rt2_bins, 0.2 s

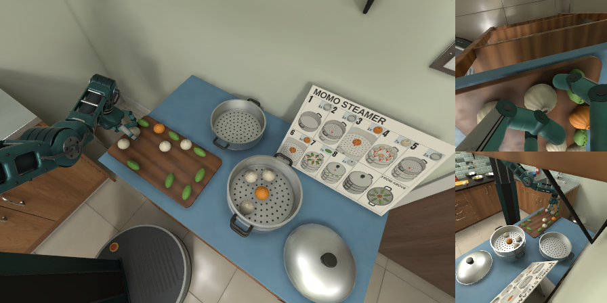R 298 441 26, 24 -5 -97, 96 -17 24, 57, tips 0 29 106, 35 20 153, -36 21 152. Base. Camera 437 -174 739, 23 44 -87, 90 -44 1

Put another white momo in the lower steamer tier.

0 128 128 128 128 128 128 161 128 128 128 124 126 128 132 126 128 128 128 128
